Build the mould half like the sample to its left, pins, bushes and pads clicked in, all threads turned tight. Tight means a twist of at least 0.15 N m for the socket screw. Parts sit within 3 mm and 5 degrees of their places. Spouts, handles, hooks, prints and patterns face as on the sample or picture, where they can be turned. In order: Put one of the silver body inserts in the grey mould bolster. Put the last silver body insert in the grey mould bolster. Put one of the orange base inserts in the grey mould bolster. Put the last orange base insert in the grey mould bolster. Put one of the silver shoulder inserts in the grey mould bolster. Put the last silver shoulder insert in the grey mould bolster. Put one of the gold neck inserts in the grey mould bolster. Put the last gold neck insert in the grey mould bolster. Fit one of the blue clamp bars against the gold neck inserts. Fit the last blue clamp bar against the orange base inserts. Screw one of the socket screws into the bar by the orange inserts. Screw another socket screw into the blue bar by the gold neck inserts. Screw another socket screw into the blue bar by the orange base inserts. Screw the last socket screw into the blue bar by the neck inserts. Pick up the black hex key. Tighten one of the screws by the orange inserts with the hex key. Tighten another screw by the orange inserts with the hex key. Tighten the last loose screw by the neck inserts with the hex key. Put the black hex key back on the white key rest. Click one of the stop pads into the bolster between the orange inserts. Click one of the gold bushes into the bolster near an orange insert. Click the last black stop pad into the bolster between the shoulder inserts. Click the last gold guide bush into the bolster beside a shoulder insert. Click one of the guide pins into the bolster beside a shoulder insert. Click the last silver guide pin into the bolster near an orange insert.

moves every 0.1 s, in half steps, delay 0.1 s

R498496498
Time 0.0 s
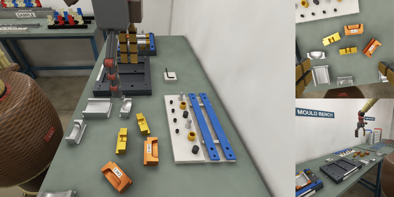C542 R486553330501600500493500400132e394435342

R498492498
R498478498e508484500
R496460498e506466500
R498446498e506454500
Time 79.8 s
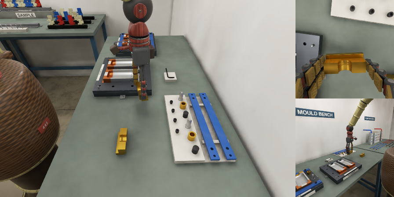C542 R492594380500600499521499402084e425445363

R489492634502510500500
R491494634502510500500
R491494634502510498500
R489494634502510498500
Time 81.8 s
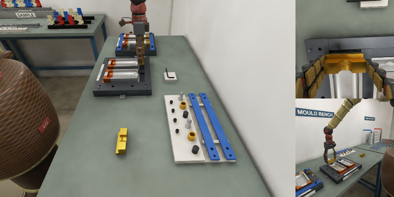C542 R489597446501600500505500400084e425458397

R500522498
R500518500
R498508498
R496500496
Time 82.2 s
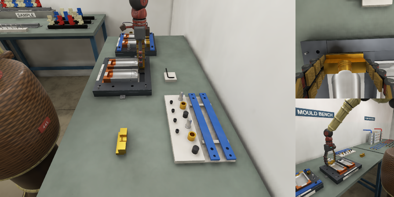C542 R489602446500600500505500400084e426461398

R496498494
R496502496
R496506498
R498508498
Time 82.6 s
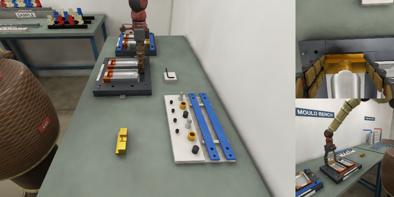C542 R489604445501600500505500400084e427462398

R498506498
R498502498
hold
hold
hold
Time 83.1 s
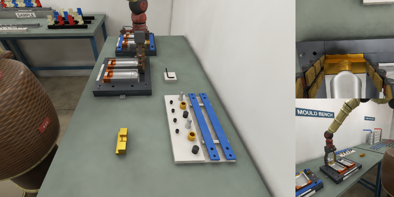C542 R489606446501600500505500400084e427463399

hold
R498498498500500500510
R498498498500500500508
hold
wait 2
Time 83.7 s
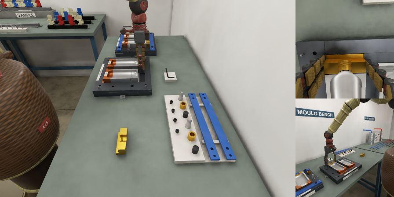C542 R489606446500600500505500400085e428464399

hold
hold
hold
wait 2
R498484498
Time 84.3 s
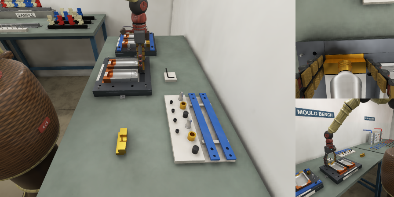C542 R489606446501600500505500400092e428464399

R498470496500500500512
R498452492
R496448482
R494460460
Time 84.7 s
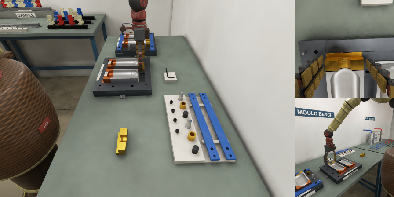C542 R489602445501600500505500400092e426461398

R492480432
R490492400
R488496376
R485496364500502500500
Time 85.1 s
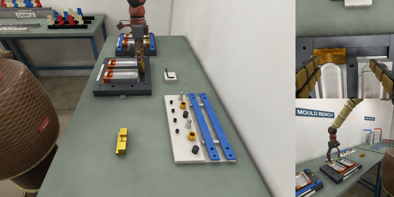C542 R487597429501600500505500400104e423452386

R485496362
R485496362
R485498362
R487498362
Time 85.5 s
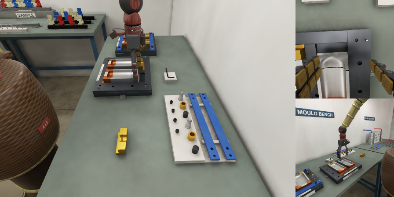C542 R484597401501600501504501400104e422446372

R487498362
R485498360
R485496360498502500500
R485496360
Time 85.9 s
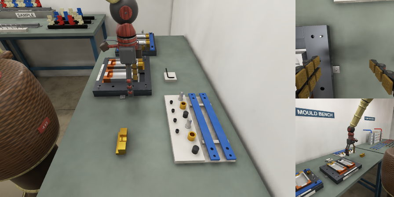C542 R482597373501600501504501400104e420442358

R487498362
R487498362
R487500366
R490506384
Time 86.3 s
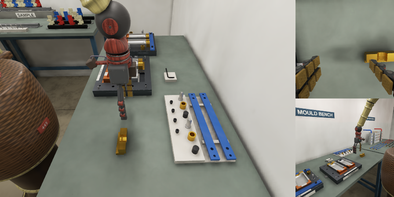C542 R480597349501600501503501400104e419441347

R492516408
R494522440
R498520466
R498510488
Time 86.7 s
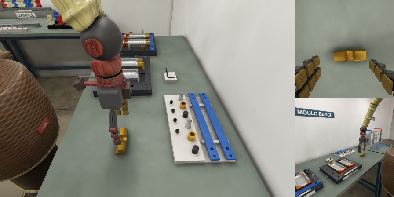C542 R478601328500600501503501400104e421444336

R498502496
hold
hold
hold
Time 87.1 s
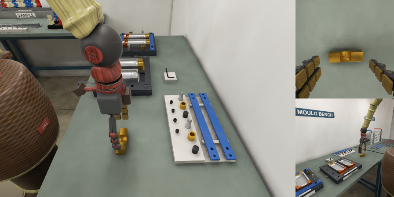C542 R478602328501600500503500400104e421444336

hold
R500496500
R500496500
hold
hold
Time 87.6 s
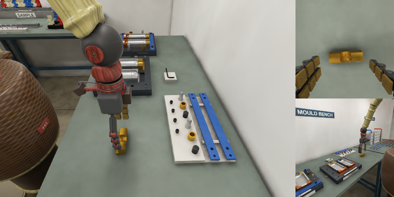C542 R478602328501600500503500400104e421444336

R500504498
R500512498
R502524496
R502534496500498500460
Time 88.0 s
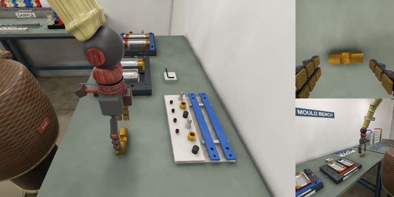C542 R478605327500600500503500400104e423446336

R502538496500498500460
R500534498500498500460
R498522498
R496512500
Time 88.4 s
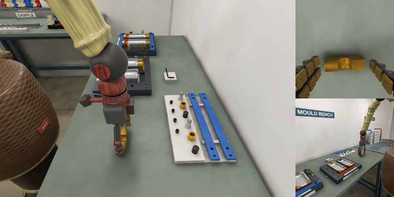C542 R479612327500600500504500400101e428451335

R498502500500500498460
R498498500500500498460
R498496498500500500460
R498496498500500500490
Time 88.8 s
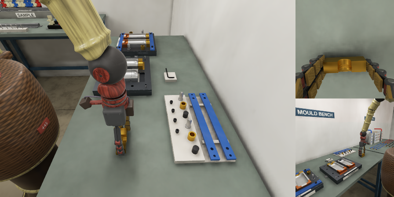C542 R479613327500600500504500400084e428452335

R498496498500500500490
R498496498500500500490
hold
hold
hold
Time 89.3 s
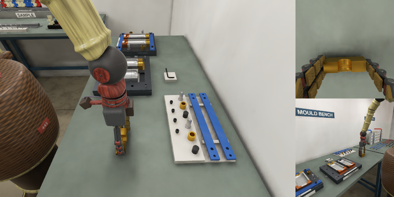C542 R479613327500600500504500400084e428452335

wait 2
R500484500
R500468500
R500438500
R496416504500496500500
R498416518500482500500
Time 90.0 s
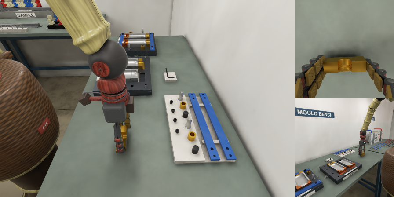C542 R479605327500600500505500400084e422445336

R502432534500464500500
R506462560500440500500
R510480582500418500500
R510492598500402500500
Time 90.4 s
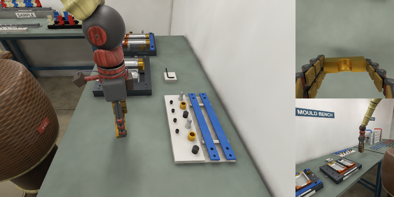C542 R480595336501600500536499407084e418440343

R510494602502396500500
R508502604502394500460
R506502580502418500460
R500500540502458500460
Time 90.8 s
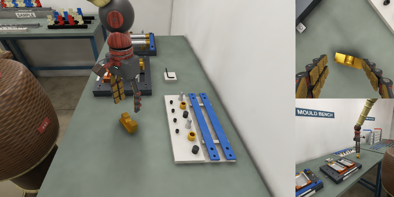C542 R483594355501600499585499447074e419441351

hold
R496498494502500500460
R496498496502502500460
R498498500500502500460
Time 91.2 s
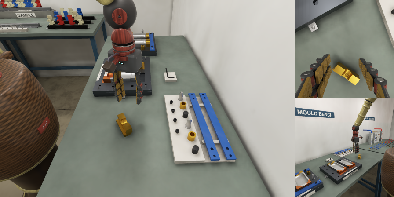C542 R483594360501600500593499463053e420441353

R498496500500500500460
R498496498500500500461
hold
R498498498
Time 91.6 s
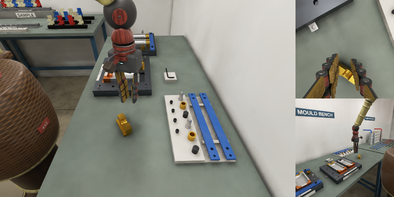C542 R483594360500600500593499463017e420441353

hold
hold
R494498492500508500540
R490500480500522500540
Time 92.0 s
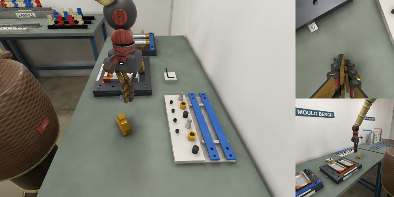C542 R483595360501600500593499463000e420441353

R484506462500542500540
R478512448500560500540
R476518442500568500540
R478522446500564500540
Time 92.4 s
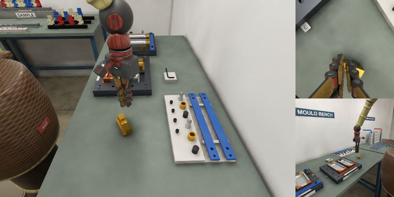C542 R480597352500600500576500435011e419442348

R484522460500546500540
R488520476500528500540
R494510490498512500540
R496500496498504500540
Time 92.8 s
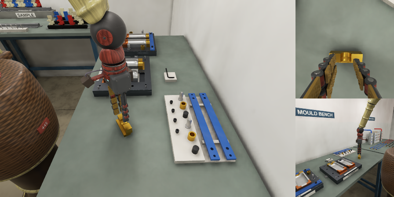C542 R477602345500600501553500415046e421444345

R498496500500500500540
R498496498500498500540
R498496498500498500535
hold
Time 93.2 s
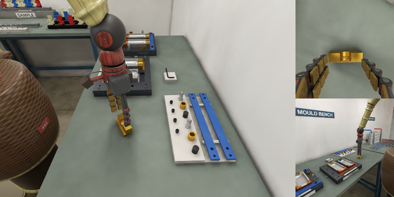C542 R477602345500600500553500415078e421444346

hold
hold
hold
R500504498500502500500
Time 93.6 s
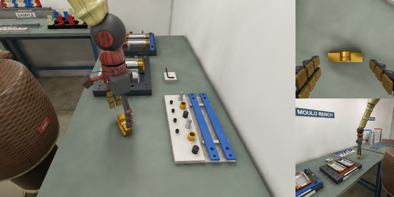C542 R477602345500600500553500415104e421443346

R500512498
R502524498500504500500
R504532500500504498460
R502538500500504500460
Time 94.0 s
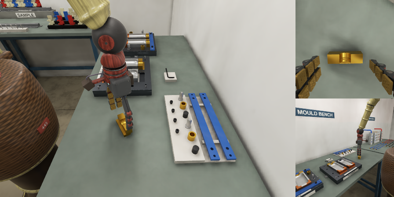C542 R478605345500600500551500414104e425447346

R498536500500502500460
R498524498
R498510498502500498460
R498502498502500498460
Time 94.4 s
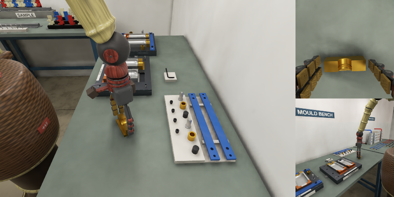C542 R478612345500600500550500414093e428451346

R496500498500500500460
R498498498500500500490
R498498498500500500490
R498498498500500500490
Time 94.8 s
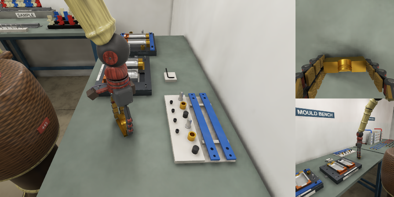C542 R478612345500600500550500414084e428451345

hold
hold
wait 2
R498486498
R498470498
